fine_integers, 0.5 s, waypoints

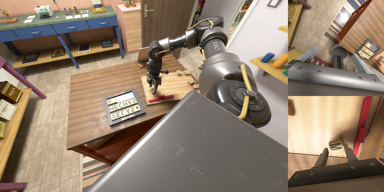R 424 -447 913, 0 0 -100, -97 24 0, 49. L 583 238 1314, 1 0 -100, 0 -100 0, 110. Base. Head -43 53. Camera 88 -51 1489, 45 -41 -79, -68 -73 -1
42447,-44670,91338,-19392,24676,-61,4944,58330,23764,131395,31381,74,93,11000,0,0,0,-7508,9189

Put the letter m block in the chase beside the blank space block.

42460,-44789,89620,-19388,24680,-64,3644,58353,23768,131395,31377,78,87,11000,3,-24,5,-7501,9186
